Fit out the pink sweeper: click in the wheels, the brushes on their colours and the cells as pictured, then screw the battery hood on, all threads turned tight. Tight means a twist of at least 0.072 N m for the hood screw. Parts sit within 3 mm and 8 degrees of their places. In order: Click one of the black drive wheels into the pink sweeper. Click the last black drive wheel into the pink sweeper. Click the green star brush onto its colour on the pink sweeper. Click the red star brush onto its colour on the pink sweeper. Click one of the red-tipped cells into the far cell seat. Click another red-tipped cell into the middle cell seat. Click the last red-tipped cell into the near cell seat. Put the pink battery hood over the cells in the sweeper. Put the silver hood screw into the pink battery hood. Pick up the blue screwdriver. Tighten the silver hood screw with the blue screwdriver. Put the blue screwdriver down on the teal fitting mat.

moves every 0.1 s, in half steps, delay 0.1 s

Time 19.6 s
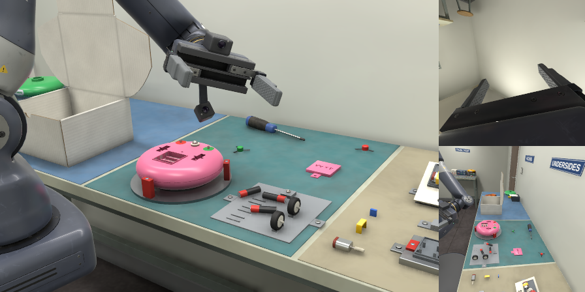C521 R503535396528506404590532529110e445463430

hold
B503500506
B509501521
B518502538
R501500503 B524503550
B525503554
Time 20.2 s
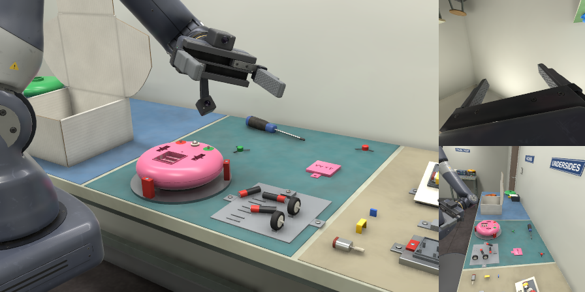C521 R508535412538506408587532538110e446463439

B522503549
B516502536
B508500517
hold
hold
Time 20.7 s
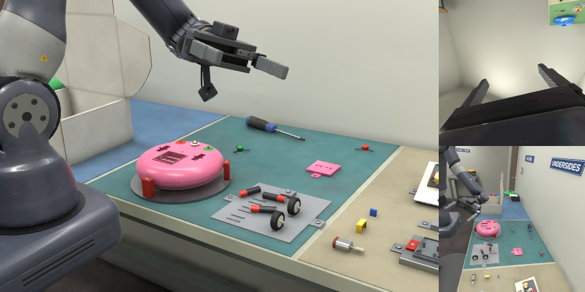C521 R512535428547506412582533547110e447463449

hold
hold
R494518490510508503500
R486538476521518508460
R479560469534526513460
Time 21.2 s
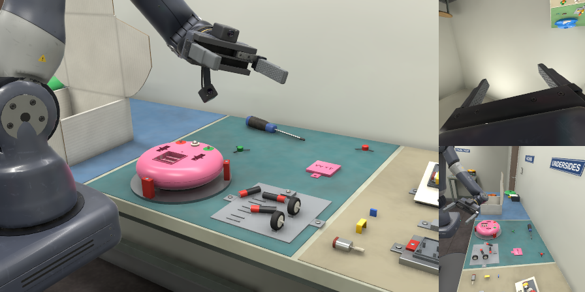C521 R510539426541514410584531544106e448463448

R470574471544534516460
R465580480550538513460
R467580493552538509460
R471574506554538506460
R476570518554538503460
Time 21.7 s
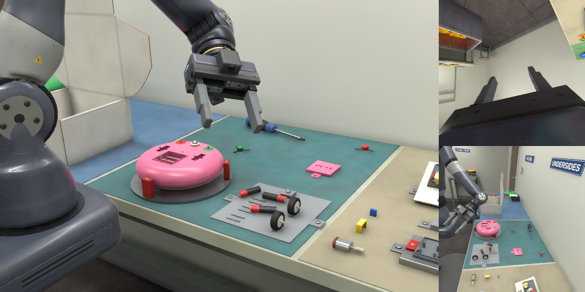C521 R502560422508557418594524526061e450462444

R484562528554538499467
R492552537553538496500
R504544546555540493500
R513536549553540489500
R524524551549540487500
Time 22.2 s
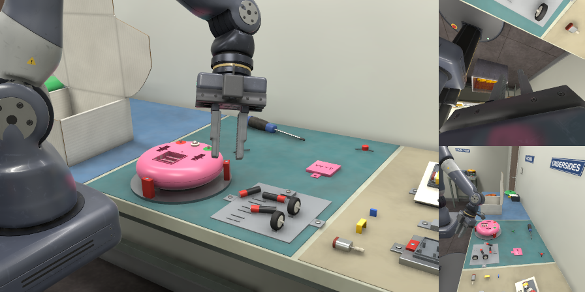C521 R501573431490587452599513502028e451462439

R535514552548540484500
R547506550549540482500
R556496546547542479500
R565486540545542478500
R567478532541540477500
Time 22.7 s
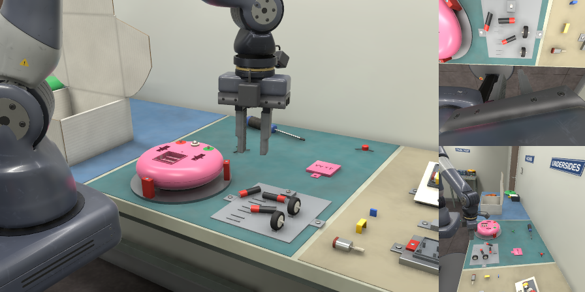C521 R514575446499600502593502464028e452462433

R564476521534536481500
R556476511528530484500
R544480504520522486500
R530484504513516489500
R513492501507508495500
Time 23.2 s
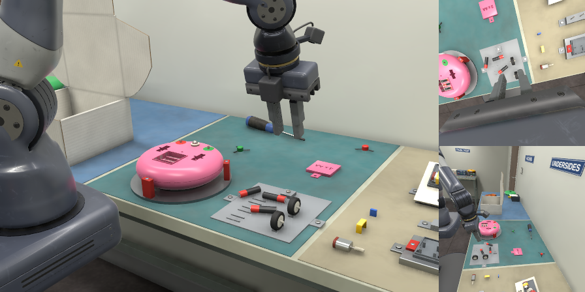C521 R528569449516596523581500442028e452462430

hold
R500500500
hold
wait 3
R498502499
R498514499e497514501
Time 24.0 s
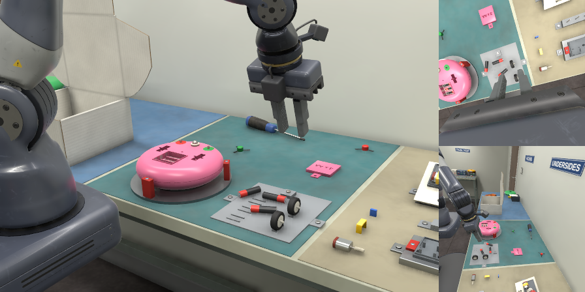C521 R529569449517596524581500441028e453462430

R500528500e497530501
R500542500e500542500
R500550500e504544500
R498550499e504544500
R498546499e502542501
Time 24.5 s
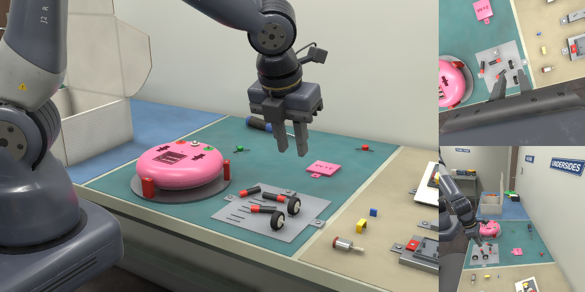C521 R529580449517596524581500441028e453470430

R500540500e500540500
R500540500e500540500
R499538502e497540501
R497540501e497542501
R498540499e497542501
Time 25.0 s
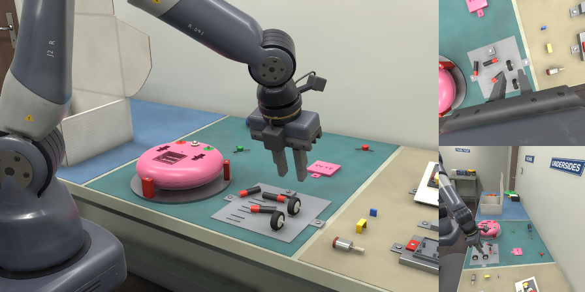C521 R529592449517596524581500441028e453483430

R500534500e496540500
R500520500e491530499
hold
hold
hold
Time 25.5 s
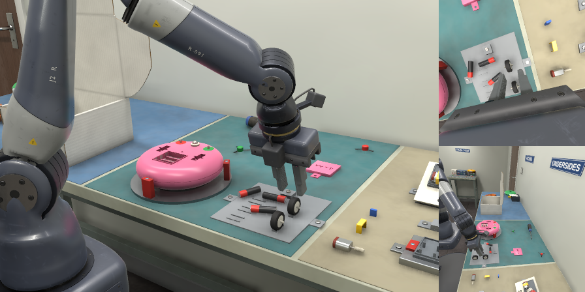C521 R529597449517596524581500441028e452490430

hold
R500500500
R501498503
R501492510
R503498518
R505518524501498498500
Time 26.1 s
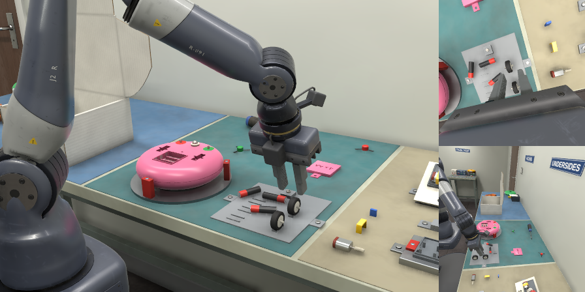C521 R529596450517596524581500441028e452490430

R507536520
R507538516
R506528510
R503520506
R501512503
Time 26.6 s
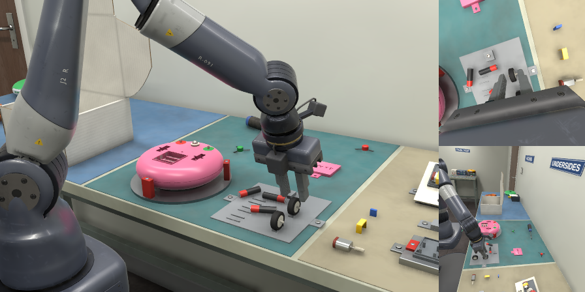C521 R531604455518595524581500442028e459492432

hold
hold
R498500499500500500472
hold
R500500500
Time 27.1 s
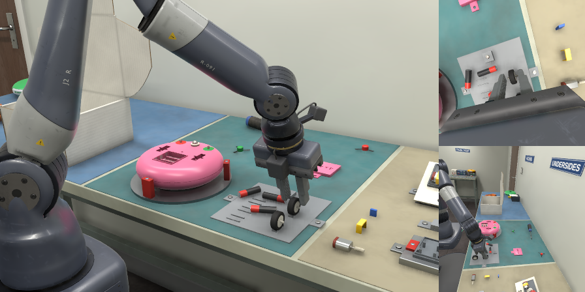C521 R531605455517595525581500442024e459493432

hold
hold
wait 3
R496478502
R491454508
R475436520498500496500
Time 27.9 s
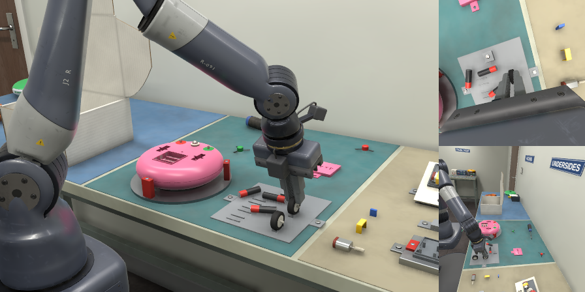C521 R530602456518595524581500442011e456491432

R458428533496500491500
R439432546495500488500
R427444555497500489500
R422460559500500493500
R420470562502500497500
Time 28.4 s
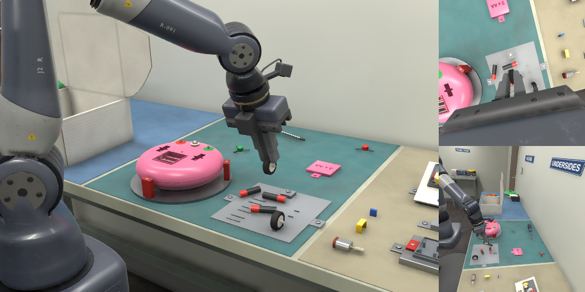C521 R516586467526594521581491442011e432485431

R415478567504500500500
R415486567507498504500
R416496565509498508500
R423506562508498509500
R436514551507498508500
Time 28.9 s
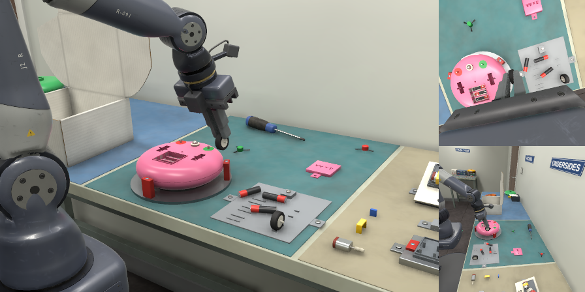C521 R494582484525594526581495441011e421484427

R452522539506498506500
R470526524
R487522511
R496512502
hold
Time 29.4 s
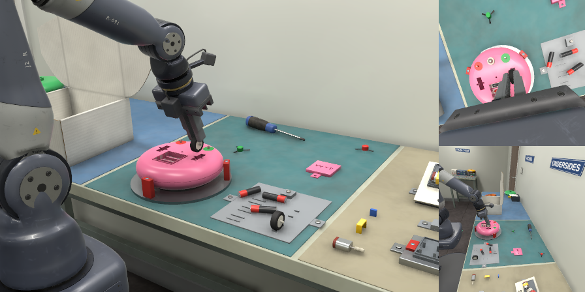C521 R485587492521593529582499442011e422484428

hold
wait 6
R501502498
R504506498502500501500
R504508498
R503510499
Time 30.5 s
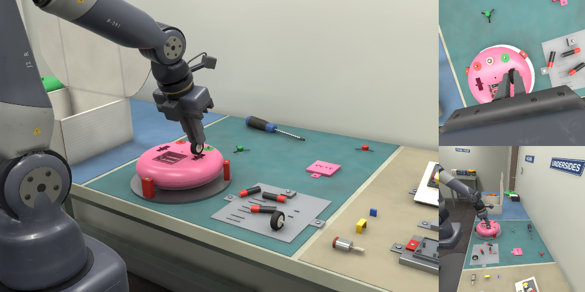C521 R485589491521593529582500442011e423484429

R501512498
R501512498
R500510500
R500510500
R500512500
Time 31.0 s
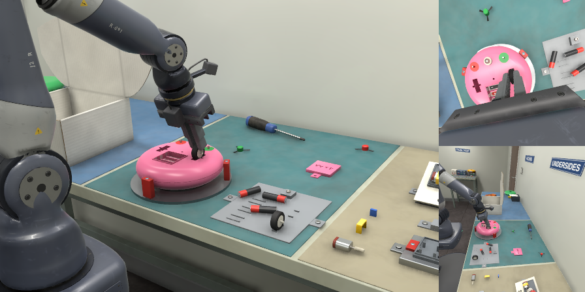C521 R485592492521593529582500442011e425484430

R501512498
R501510498
R500510500
R500510500
R500512500
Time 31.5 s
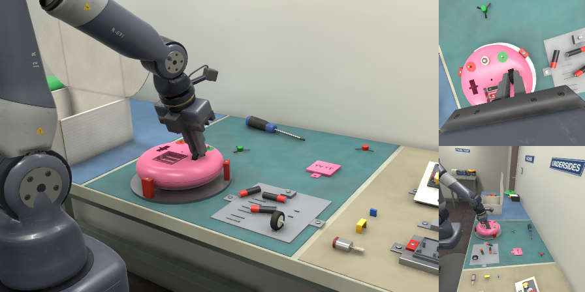C521 R485595492521593529582500442011e427484432

R501512498
R499510497
R499514497
R498520499
R498524499
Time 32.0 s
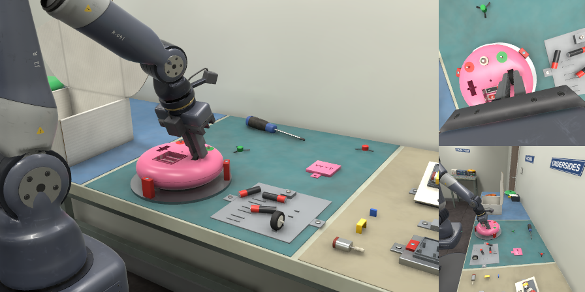C521 R485596492522593530582500442011e427484433

R498530496
R500500500500500500500
R498500499498500503500
R500502500
hold
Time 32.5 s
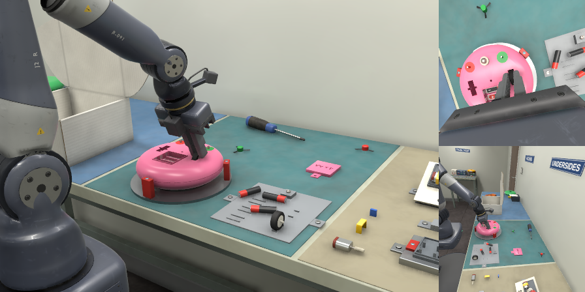C521 R485596492521593530582500442011e427485433

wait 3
R499506497
R499510497499500502500
R498516496
R498520496
R499526495
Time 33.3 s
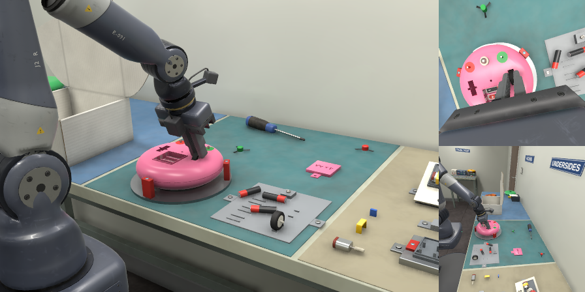C521 R485596492521593530582500442011e427484433

R499530495496498502500
R499536495
R499540495
R503502499499500502500
R501502498
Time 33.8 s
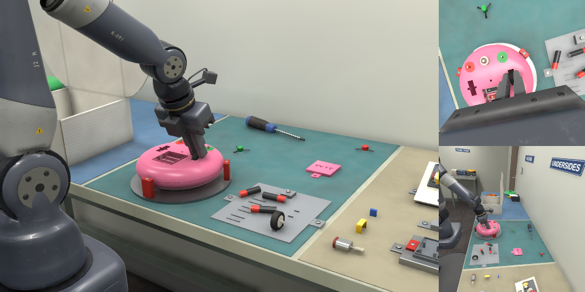C521 R485596492522593531582500443011e427485433

hold
hold
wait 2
R500500500
hold
hold
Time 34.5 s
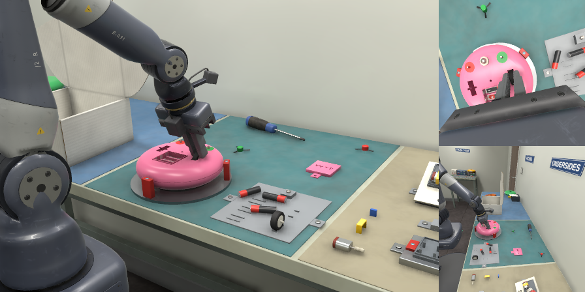C521 R485596492521593530582500443011e427485433

hold
R500500500500500500510
hold
hold
R501500498
R501498498
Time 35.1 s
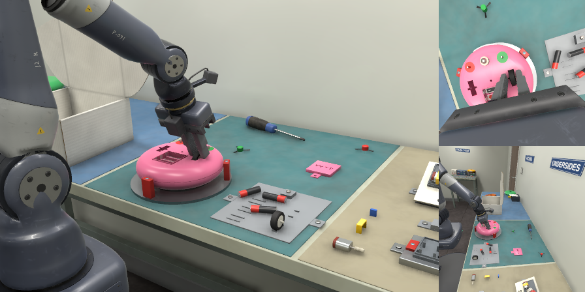C521 R485596492521593530582500443021e427484433

R499486497499500502500
R498476499498500503500
R498482499492500507500
R498494496481500512500
R498500496475500516500
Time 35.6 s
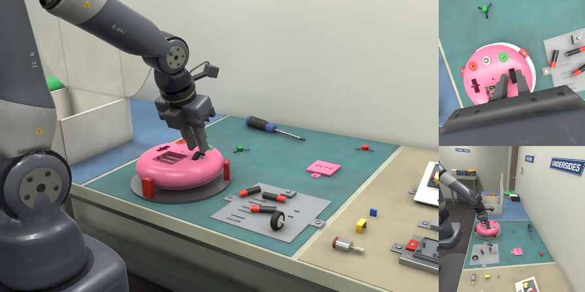C521 R485592491518594527582501442021e426484432

R498502496474500517500
R498502496476500518500
R499502497477500517500
R499502497481500512500
R499502497488498509500
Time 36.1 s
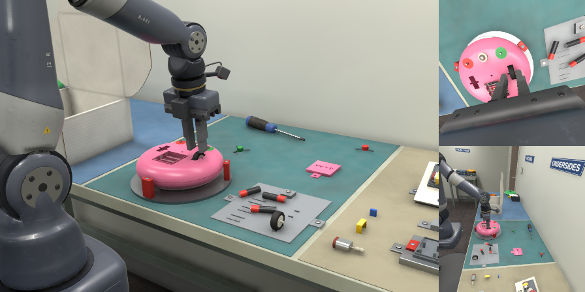C521 R484593491502600503582500442021e435486441

hold
hold
R498500499
R498500499500500500486
hold
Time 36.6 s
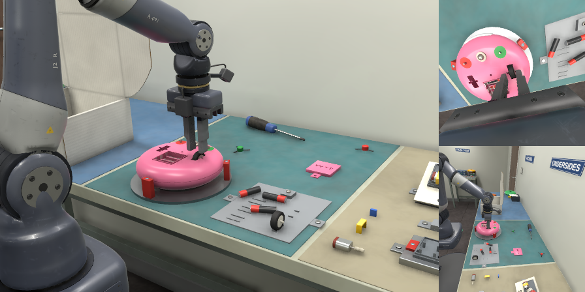C521 R484593490499600499582500443021e436487442

hold
hold
hold
hold
hold
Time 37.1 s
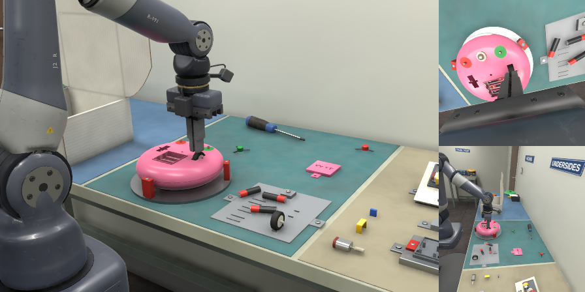C521 R484593490499600499582500443003e436487442

hold
hold
hold
hold
hold
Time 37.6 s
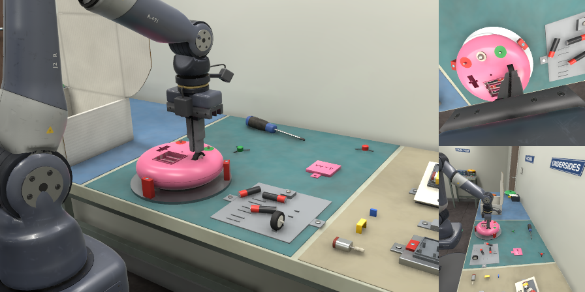C521 R484593490499600499582500443003e436487442

R501506498
R501510498
R500512500
R500514500
R500518500
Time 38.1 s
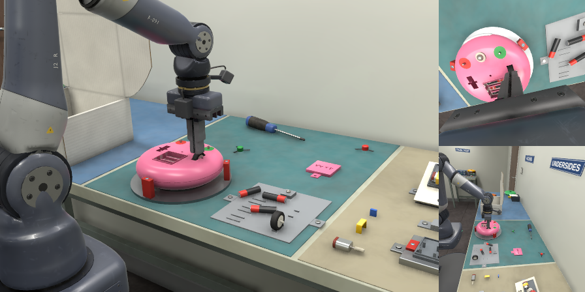C521 R484594490499600500582500443003e436487442

R501524498500502500500
R499528497
R500500500499500502500
hold
hold
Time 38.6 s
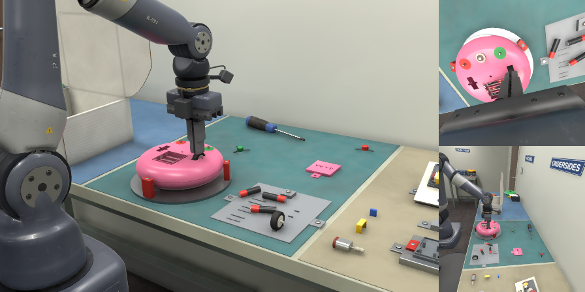C521 R484594490500600500582500442003e436487442

R499502497
hold
hold
R503482490
R510464478498500499500
R529458454503500490500
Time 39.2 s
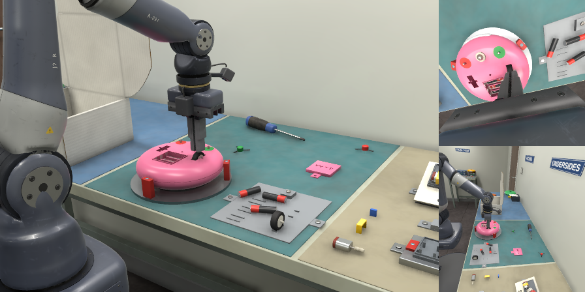C521 R485591489499600500582500442003e436487442

R546464432508500482525
R556474419513500477500
R562488413514500476500
R564498410515500478500
R563506411513500485500
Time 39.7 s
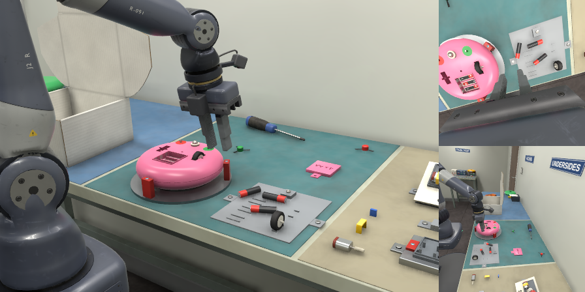C521 R498585470517598510581492442028e426484430

R564514412511500493500
R562522416508500498500
R561530418507500504500
R556534426505498507500
R546536444503498506500
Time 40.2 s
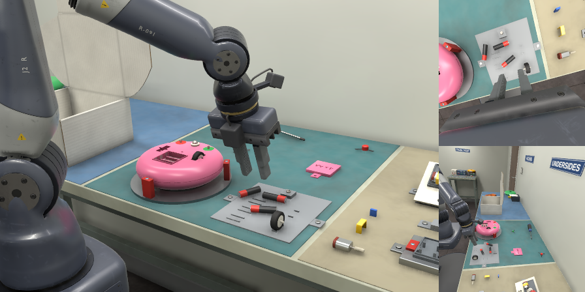C521 R515591446518596520582497442028e437486428

R536538461501500505500
R522532478
R511524493
R503512499500500500500
hold
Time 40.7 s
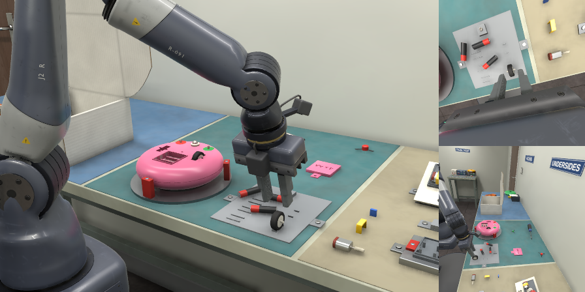C521 R521598440515597521582500442028e447488427

hold
hold
R500500500
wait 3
R501510505
R501522510
R500528512
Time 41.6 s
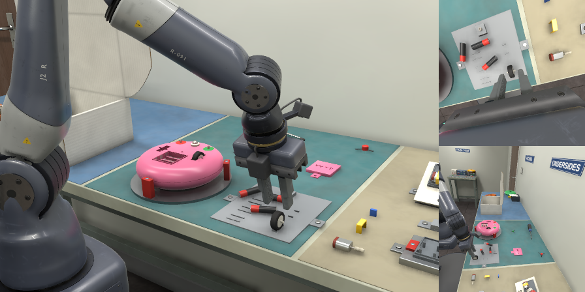C521 R521600441515597521582500442028e448488427

R501526510
R503518506501500498500
R502514504
hold
hold
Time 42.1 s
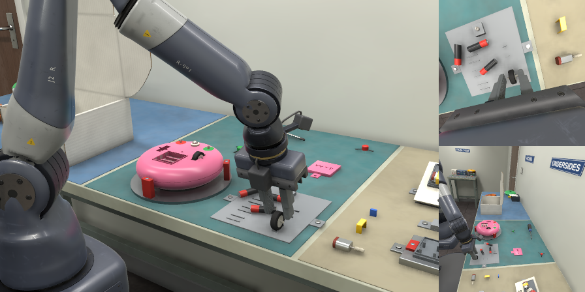C521 R522605443515597521582500442028e453490428

R498498499500500500472
hold
hold
R500500500
hold
